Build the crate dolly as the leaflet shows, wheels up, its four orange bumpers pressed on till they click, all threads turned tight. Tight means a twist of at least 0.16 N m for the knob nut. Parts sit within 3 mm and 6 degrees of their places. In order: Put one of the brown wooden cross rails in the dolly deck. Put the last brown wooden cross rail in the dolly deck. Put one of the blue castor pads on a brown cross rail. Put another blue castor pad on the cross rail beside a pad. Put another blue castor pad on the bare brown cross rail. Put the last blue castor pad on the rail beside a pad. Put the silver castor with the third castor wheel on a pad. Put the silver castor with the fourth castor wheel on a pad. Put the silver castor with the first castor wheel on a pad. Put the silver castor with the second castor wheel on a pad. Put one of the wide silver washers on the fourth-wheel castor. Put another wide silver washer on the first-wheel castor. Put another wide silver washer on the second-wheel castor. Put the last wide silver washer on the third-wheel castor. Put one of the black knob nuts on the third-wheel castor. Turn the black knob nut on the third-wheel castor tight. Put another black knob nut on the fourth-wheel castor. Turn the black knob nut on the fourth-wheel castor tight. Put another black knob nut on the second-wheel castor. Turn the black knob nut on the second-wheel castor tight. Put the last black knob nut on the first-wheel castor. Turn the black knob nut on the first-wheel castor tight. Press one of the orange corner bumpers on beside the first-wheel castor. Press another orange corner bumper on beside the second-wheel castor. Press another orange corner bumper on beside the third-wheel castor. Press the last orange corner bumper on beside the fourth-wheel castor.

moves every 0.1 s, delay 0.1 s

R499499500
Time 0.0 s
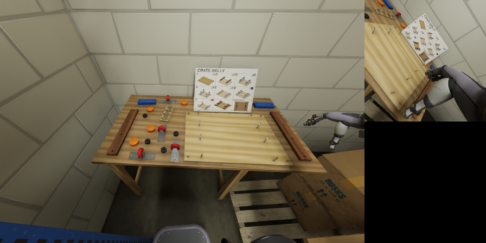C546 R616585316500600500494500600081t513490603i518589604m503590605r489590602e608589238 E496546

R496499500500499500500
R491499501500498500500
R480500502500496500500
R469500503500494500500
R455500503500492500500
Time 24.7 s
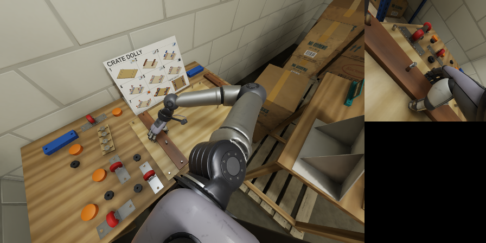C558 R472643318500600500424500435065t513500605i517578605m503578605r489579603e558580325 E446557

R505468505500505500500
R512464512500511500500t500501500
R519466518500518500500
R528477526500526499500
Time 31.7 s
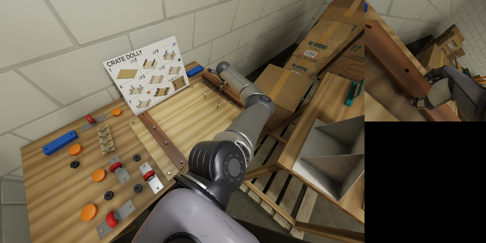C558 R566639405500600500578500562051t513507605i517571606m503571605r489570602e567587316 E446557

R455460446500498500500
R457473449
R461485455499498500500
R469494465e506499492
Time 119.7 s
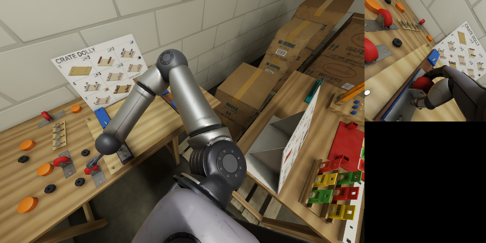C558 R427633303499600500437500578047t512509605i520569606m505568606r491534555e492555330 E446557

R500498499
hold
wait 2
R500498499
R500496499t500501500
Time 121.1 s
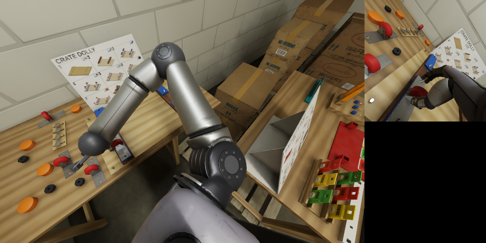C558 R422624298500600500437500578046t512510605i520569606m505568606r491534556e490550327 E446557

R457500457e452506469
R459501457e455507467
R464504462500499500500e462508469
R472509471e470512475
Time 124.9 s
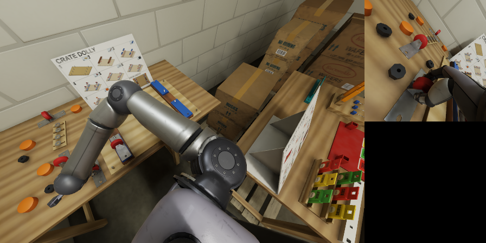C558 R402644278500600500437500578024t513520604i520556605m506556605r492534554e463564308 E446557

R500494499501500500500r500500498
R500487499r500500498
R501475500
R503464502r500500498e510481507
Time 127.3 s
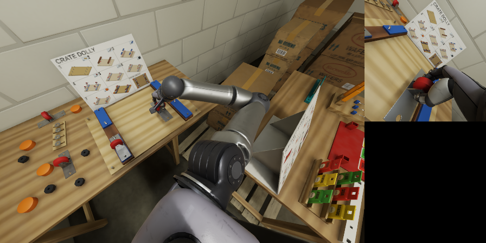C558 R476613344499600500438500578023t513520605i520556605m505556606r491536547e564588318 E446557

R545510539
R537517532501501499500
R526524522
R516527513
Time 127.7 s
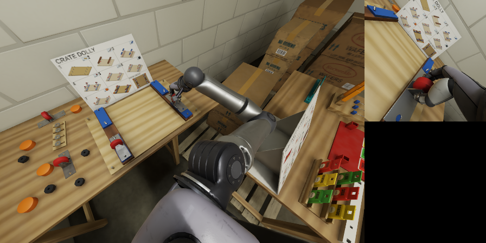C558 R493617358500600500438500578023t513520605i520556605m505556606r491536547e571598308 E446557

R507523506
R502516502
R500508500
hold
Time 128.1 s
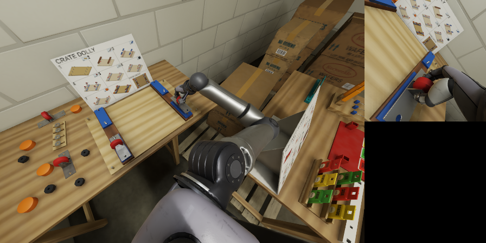C558 R497625362500600500438500579023t513520605i520556605m505556606r491536547e573600304 E446557

R499500499
Rt500514496r500501500
hold
hold
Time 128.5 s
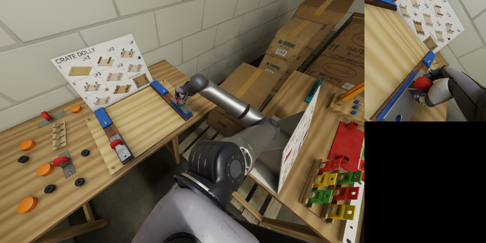C558 R497626362500600500438500579023t512520604i520556605m505556606r491536547e573600304 E446557

hold
hold
R498498499
hold
hold
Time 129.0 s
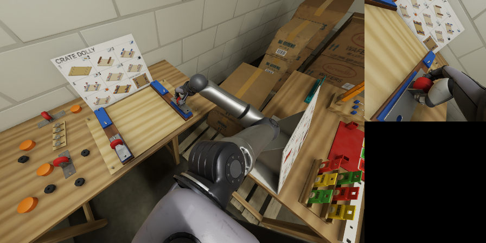C558 R497626362500600500438500579023t512520604i520556605m505556606r491536547e573600304 E446557

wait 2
R499500499500499500500
hold
R499502500
R499504500500499500500
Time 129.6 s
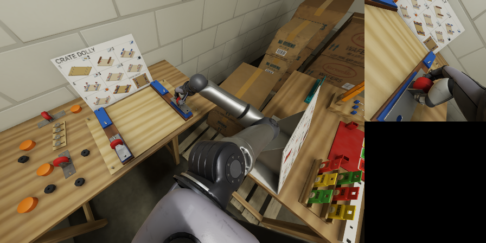C558 R497626362500600500438500578023t512520604i520556605m505556606r491536547e573600304 E446557

R499505500
R499505499
R499505499
R499505499
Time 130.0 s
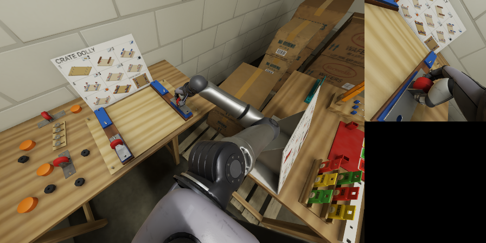C558 R497628362500600500437500578023t512520604i520556605m505556606r491536547e573600303 E446557

R499505499
R499505500
R499505500
R499505500
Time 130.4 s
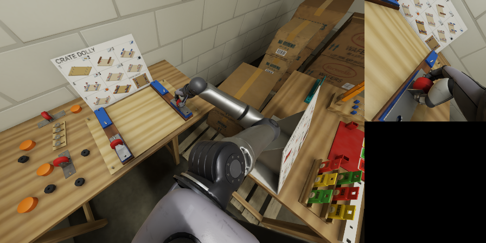C558 R497630362500600500437500578023t512519604i520555605m505555605r491536547e573600303 E446557

R499505499
R498504499
R498504498
R498504499
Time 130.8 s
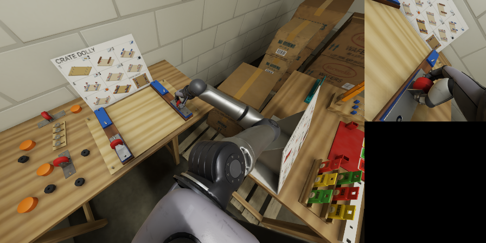C558 R497632362500600500437500578023t512520604i520555605m505556605r491536547e573600303 E446557

R499504500
R501503501
hold
R501502502
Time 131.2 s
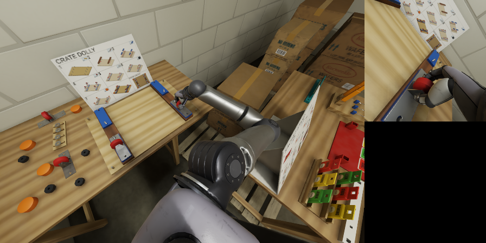C557 R497633362500600501437499578023t512519604i520555605m505555605r491536547e573600303 E446557

hold
R500501500
hold
R498500499
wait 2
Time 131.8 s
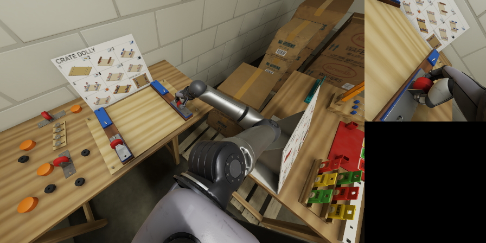C557 R497633362500600500437500578023t512519604i520555605m505555605r491536547e573600303 E446557

Rt502514497
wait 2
Rt501507499i500497500m500497499
Rt499500500i500499500m500499500
Rt500499500i500501500m500502500
Rt500498500i500503500m500503500
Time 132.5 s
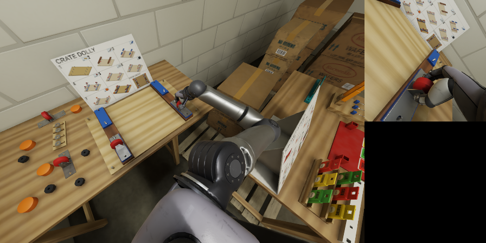C558 R497633362500600500437500578025t512518604i520555606m505556605r491536547e573600303 E446557

Rt500497500i500504500m500504500
Rt500492500i500510500m500510500r500499502
Rt501491500i500510500m500511500r500498505
Rt501495500i500508500m500508500r500498506
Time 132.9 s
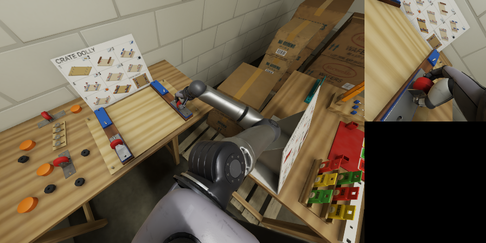C558 R497633362500600500437500578037t512513605i520562606m505563606r492536548e573600303 E446557

Ri500504500r500499505
Rr500499504
hold
hold
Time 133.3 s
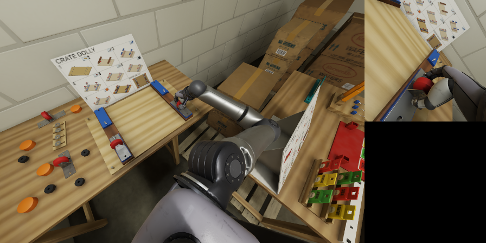C558 R497633362500600500437500578046t512509604i520568606m505568606r492534554e573600303 E446557

R499499499r500500501
hold
R499498499
Rr500500501
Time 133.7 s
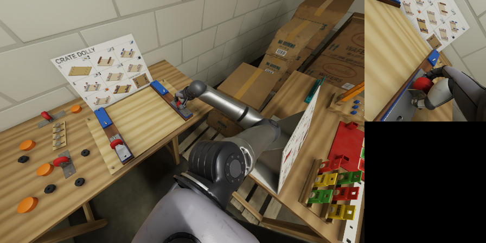C558 R497633362500600500437500578046t513510604i520568606m505568606r492534555e573600303 E446557

hold
hold
R499497500
R499494500499500500500
R499485500r500500499
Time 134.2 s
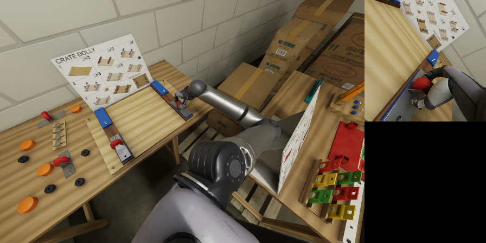C558 R497633362500600500437500578046t513510604i520568606m505568606r492534556e573600303 E446557

R498473500499499500500
R492460500500496500500
R483453501500491500500
R471451503500484500500
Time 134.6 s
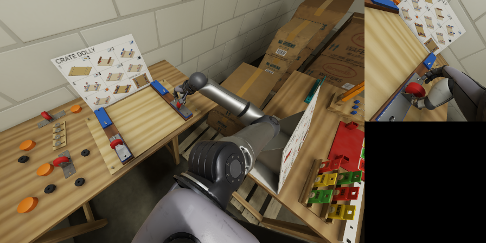C558 R496623362500600499435500576046t513510604i520568606m505568606r492534555e573598305 E446557

R459453505500477500500
R449461507500471500500
R440471508501466500500
R436483508501464500500
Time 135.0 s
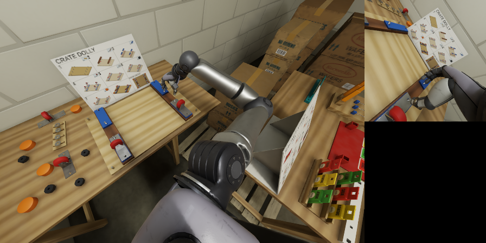C558 R482608364500600499416501555046t513510604i520568606m505568606r492534555e566588317 E446557

R434492508500463500500
R434497509500463501500
R435499509500463501500
R440502508500466501500
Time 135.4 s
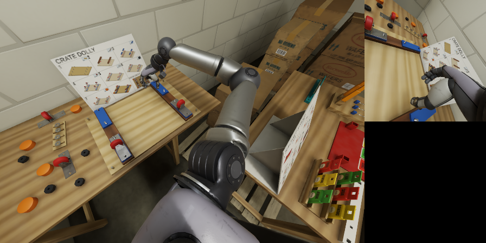C558 R459605367501600499401501513046t513510604i520568606m505568606r492534555e549569330 E446557

R447506507501470501500
R459509504501477501500
R472510502500484501500
R484508500500491501500
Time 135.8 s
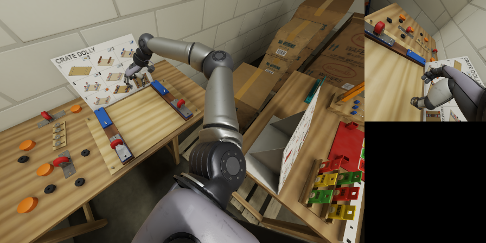C558 R442607369501600500402501479046t513510604i520568606m505568606r492534555e527559335 E446557

hold
R498501499
hold
hold
hold
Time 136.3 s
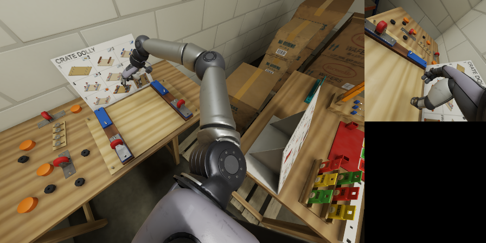C558 R439609370500600499404500474046t513510604i520568606m505568606r492534555e521560336 E446557

hold
hold
R501499498
R501499498500499500500
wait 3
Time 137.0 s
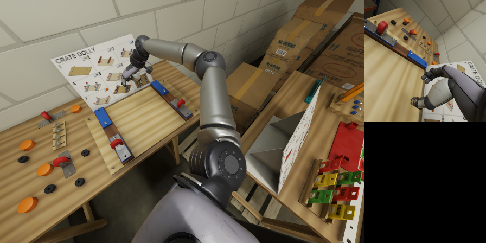C558 R439609370500600499404500473046t513510604i520568606m505568606r492534555e521560336 E446557

B503500503
B511499511
R499500500 B522497522
B534496534
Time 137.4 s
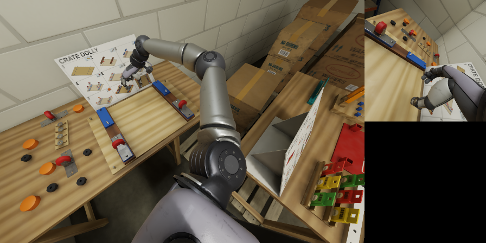C557 R439608370500600500404500473046t513510604i520568606m505568606r492534555e521560336 E446557

B545496545
B554496554
B560496561
B565496566
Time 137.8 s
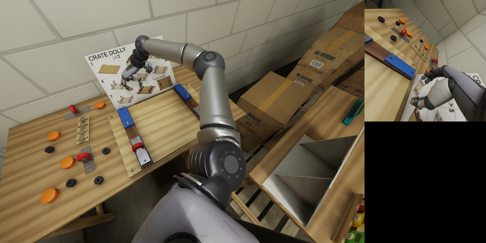C558 R439609370500600499404500473046t513510604i520568606m505568606r492534555e525560333 E446557

B567496568
B567495567
B564495565
B559496561
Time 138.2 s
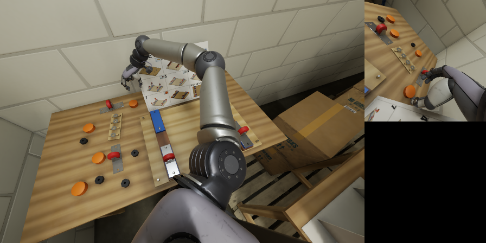C558 R439609369500600499404500473046t513510604i520568606m505568606r492534555e526560333 E446557

B552497554
B544497545
B534497534
B522497523
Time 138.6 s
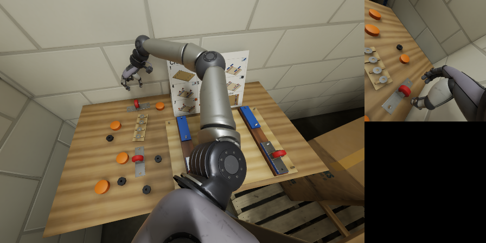C558 R440609369501600499404500473046t513510604i520568606m505568606r492534555e525560334 E446557

B510498511
hold
hold
hold
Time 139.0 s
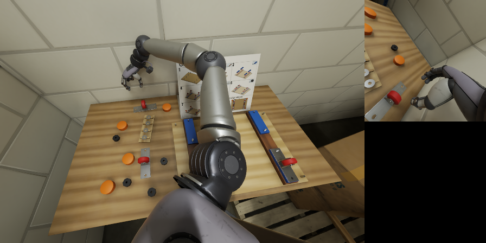C558 R440609369500600499404500473046t513510604i520568606m505568606r492534555e521560336 E446557

hold
R499503500
R502507499
R504515498501501500500
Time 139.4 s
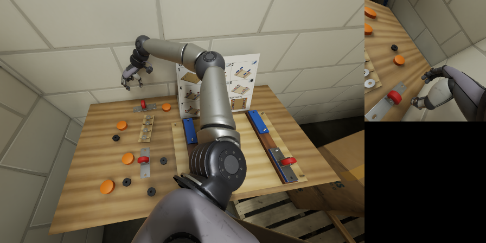C558 R440609370500600499404500473046t513510604i520568606m505568606r492534555e521560336 E446557

R505524499
R505533500
R505538499500501500500
R504538499
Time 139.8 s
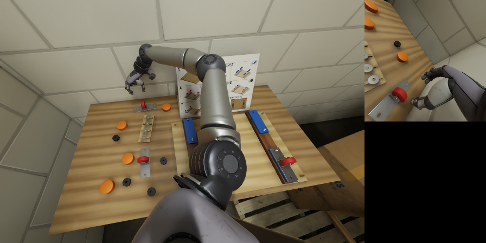C558 R441618370500600500403500474046t513510604i520568606m505568606r492534555e522562336 E446557

R503533499
R501524499
R500516499
R500508499
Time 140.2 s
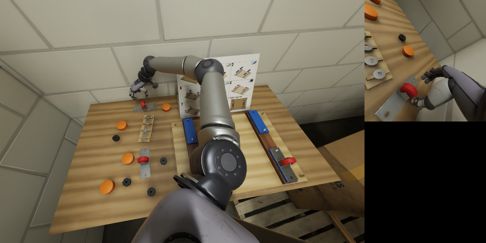C558 R442629370500600500403500475046t513510604i520568606m505568606r492534555e522566337 E446557

R500503499
hold
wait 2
R500501499
R500504498500501501500
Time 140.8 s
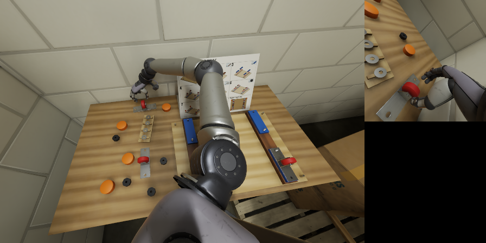C558 R442631370500600500403500474046t513510604i520568606m505568606r492534555e521567337 E446557

R500511498
R500519498500502500500
R499526499
R499528499t500505500i500496500m500495500
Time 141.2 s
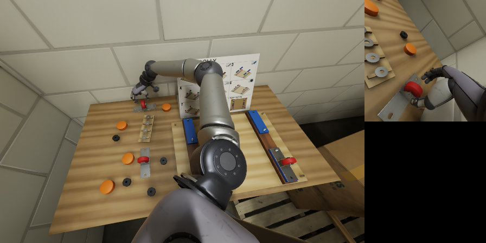C558 R442634370500600500403500476046t513510604i520568606m505568606r492534555e521568337 E446557

R499523499i500495500
R500516499t500505500i500495500m500495500
R500508499t500504500i500494500m500495500
Rt500504500i500494500m500495500
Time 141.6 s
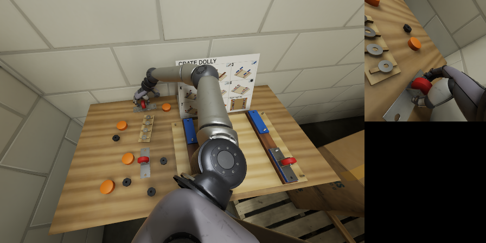C558 R442643370500600500403500476037t513514605i520564606m505564606r492534555e519572337 E446557

Rt500504500i500494500m500495500
Rt500504500i500494500m500494500
Rt500504500i500494500m500494500
Rt500505500i500499500m500494500
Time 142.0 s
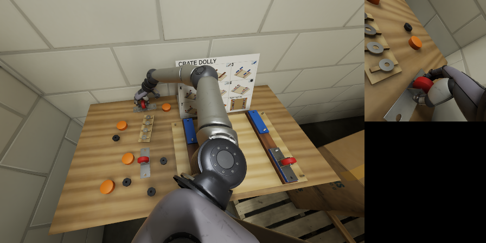C558 R442644370500600500403500476027t513518605i520557606m505558606r492534555e519572337 E446557

Rt500503499i500498499m500499499
Rt500508498i499496498m500497498r500500499
Rt501513497i499493498m500495497r500500497
Rt501514497
Ri499493499m500494498
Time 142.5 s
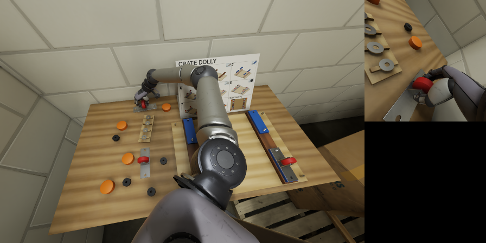C558 R442644370500600500403500476024t513519604i520555605m505556605r492534553e519572337 E446557

Ri499493498r500500498
R501494498r500500498
R503487497r500500498
R506475495
R508464494r500501498
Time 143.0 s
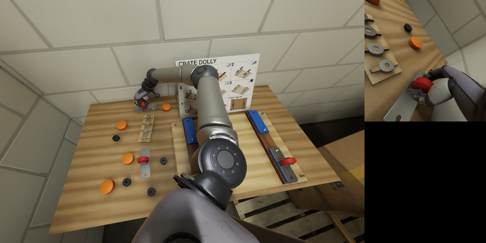C558 R442643369500600500403500476023t513519604i520555605m505556605r492534551e520571337 E446557

R511455492e526485496
R513449490e529486495
R515447489r500501498e530489494
R516446488
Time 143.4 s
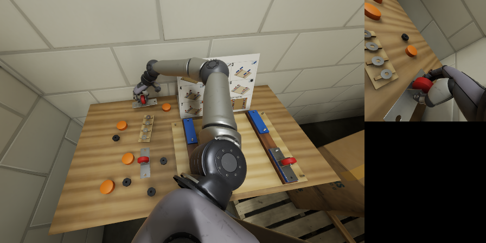C558 R445629367500600500403500476023t513519604i520555605m505555605r492535549e527566336 E446557

R516447488
R516447488
R516447489
R515448489
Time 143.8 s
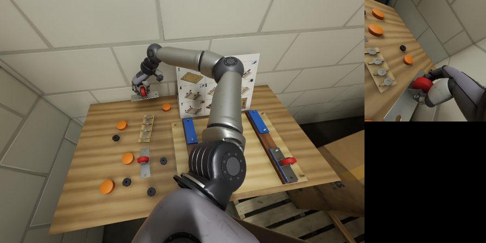C558 R451611364500600500403500476023t513519604i520555605m505555605r492535547e537563334 E446557

R514452490
R511457491
R508468493
R505478496
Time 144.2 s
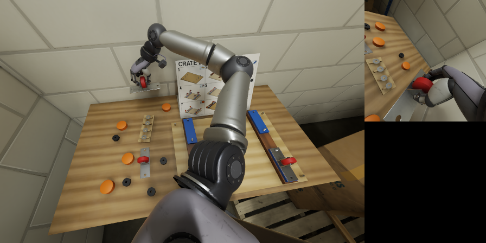C558 R456594361500600500403500477023t513519604i520555605m505555605r492535547e541561332 E446557

hold
R501495499
hold
hold
